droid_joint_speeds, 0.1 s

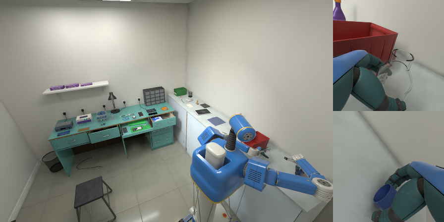R joints 68 72 -74 101 53 -63 59, 638 -311 926, -2 -14 -99, 99 -12 -1, 59, tips 15 10 124, 21 83 125, 4 84 125. L joints 57 27 -69 115 0 -97 151, 571 -55 962, 62 -54 -57, -66 -75 -1, 61, tips 16 -9 125, 21 -84 126, 5 -85 125. Torso joints 592. Base. Camera -756 -513 2043, 42 78 -47, 87 -49 -4

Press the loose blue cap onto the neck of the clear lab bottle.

[-0.30, 0.20, 0.11, -0.07, 0.38, 0.77, -0.02, 0.38, 0.000, 0.000, 0.000, 0.000, 0.000, 0.000, 0.000, 0.000, 0.000, -0.06, -0.01, -0.08, -0.05, -0.08, 0.07, 0.06, 0.52, 0.000, 0.000, 0.000, 0.000, 0.000, 0.000, 0.000, 0.000, 0.000, 0.048, 0.000, 0.000, 0.00]
